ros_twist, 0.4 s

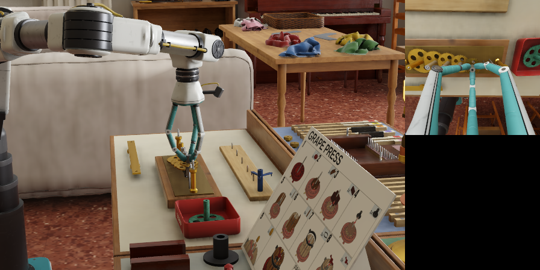R 512 -320 100, -1 0 -100, -60 -80 1, 9, tips 0 -11 199, 9 5 200, -10 6 200. Camera 84 -1965 616, 26 93 -26, 96 -28 -2

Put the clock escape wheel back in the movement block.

twist: {linear: {x: -0.001, y: 0.000, z: -0.015}, angular: {x: 0.00, y: -0.01, z: 0.00}}
gripper: {position: 0.000}
thumb: {thumb_x: 0.000, thumb_y: -0.011, thumb_z: 0.004}
index: {index_x: 0.019, index_y: 0.013, index_z: 0.007}
middle: {middle_x: -0.018, middle_y: 0.010, middle_z: 0.007}
